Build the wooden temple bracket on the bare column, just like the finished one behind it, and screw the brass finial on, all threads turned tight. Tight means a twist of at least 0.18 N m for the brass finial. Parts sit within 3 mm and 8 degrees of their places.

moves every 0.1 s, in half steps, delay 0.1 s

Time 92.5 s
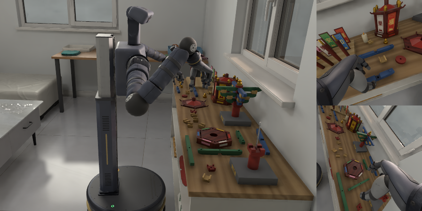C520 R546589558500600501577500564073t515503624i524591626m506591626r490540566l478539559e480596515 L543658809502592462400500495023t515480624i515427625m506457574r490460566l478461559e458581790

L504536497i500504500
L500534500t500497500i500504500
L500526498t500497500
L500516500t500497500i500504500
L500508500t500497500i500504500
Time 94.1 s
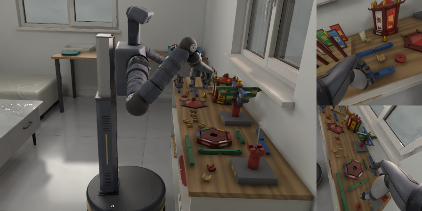C520 R546589558500600501577500564073t515503624i524591626m506591626r490540566l478539559e480596515 L545659804502592461400499494005t515468624i516440625m506456572r490460563l479461557e457580790

L530430427500494498500m500500497r500500497l501500498
L531432423500494498500t501487496m500500497r500500497l500500498
L531436421500492500500
L533438420498492500500m500500497r500499497l500499498
L533440420498492500500e502504502
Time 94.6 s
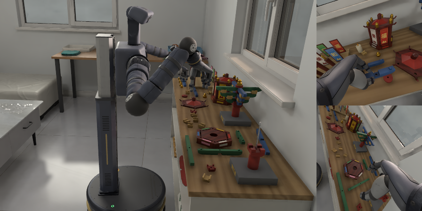C520 R546589558500600501577500564073t515503624i524591626m506591626r490540566l478539559e480596515 L554640783505592462401500488005t515468624i516440625m506456567r490460559l479461554e451576789

L534442418498494500500m500500497l500499498
L534442418498494500500
L532444418498492500500m500499498r500499499l500499499
L534444416500492500500
L534444416500494500500
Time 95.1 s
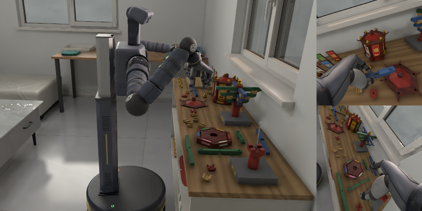C520 R546589558500600501577500564073t515503624i524591626m506591626r490540566l478539559e480596515 L563625761508592462402500481005t515468624i516440625m507455564r490459557l478459551e458579790

L534444418498494500500m500500499r499499499
L534444418498492500500
L534444416500492500500
L534446414500494500500e588502493
L534446416500494500500
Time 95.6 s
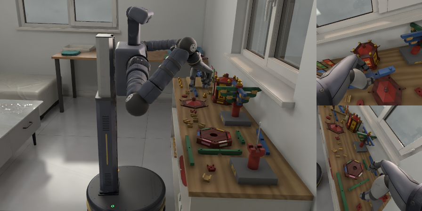C520 R546589558500600501577500564073t515503624i524591626m506591626r490540566l478539559e480596515 L573609738510592462403500475005t515468624i516440625m507455563r490458556l478459551e477582789

L534446416500492500500
L534446414498492500500
L534448414500494500500
L536448414500494500500
L536450416500494500500e595470446
